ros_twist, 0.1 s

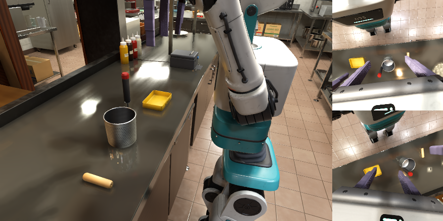R 354 -139 437, 6 12 -99, 52 84 13, 80. L 339 88 464, -1 0 -100, 4 100 0, 128. Base. Camera 147 754 620, 20 -83 -52, -97 -24 2

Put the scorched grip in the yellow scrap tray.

right_twist: {linear: {x: 0.038, y: 0.021, z: -0.088}, angular: {x: 0.54, y: 0.08, z: -1.74}}
right_gripper: {position: 0.080}
left_twist: {linear: {x: 0.188, y: -0.106, z: -0.164}, angular: {x: 0.00, y: 0.01, z: -0.11}}
left_gripper: {position: 0.091}
cmd_vel: {linear: {x: 0.000, y: 0.000}, angular: {z: 0.00}}
